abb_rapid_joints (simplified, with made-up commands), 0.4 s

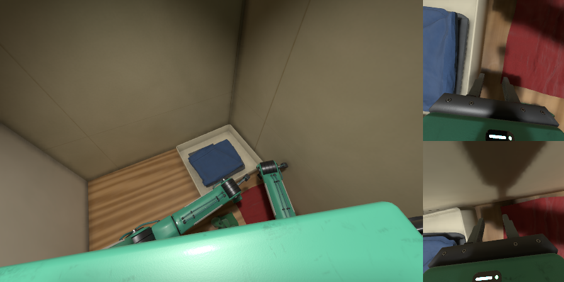R joints -4 6 4 92 -8 -74 72, 483 -375 60, 23 -26 -94, -94 -31 -15, 42. L joints 18 -4 -67 73 7 -65 -7, 424 -181 59, 27 -25 -93, -93 -31 -18, 42. Torso joints 921. Base. Head -9 52. Camera 128 -13 905, 61 -9 -79, -15 -99 0
T_ROB_R: MoveAbsJ [-3.8,6.2,3.8,92.3,-8.2,-74.4,71.5], v10, fine, tool0;
T_ROB_R: g_MoveTo 42.5;
T_ROB_L: MoveAbsJ [18.4,-4.5,-66.5,73.1,6.5,-64.7,-6.7], v10, fine, tool0;
T_ROB_L: g_MoveTo 41.9;
Set_torso [921.2];
Set_base [0.0,0.0,0.0];
Set_head [-8.6,51.7];

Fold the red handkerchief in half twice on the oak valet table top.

T_ROB_R: MoveAbsJ [-2.8,6.9,3.3,87.0,-10.4,-76.3,71.0], v100, fine, tool0;
T_ROB_L: MoveAbsJ [17.1,-6.3,-66.9,68.3,6.9,-61.7,-6.5], v100, fine, tool0;
Set_base [-0.1,0.1,0.0];
Set_head [-8.5,51.8];
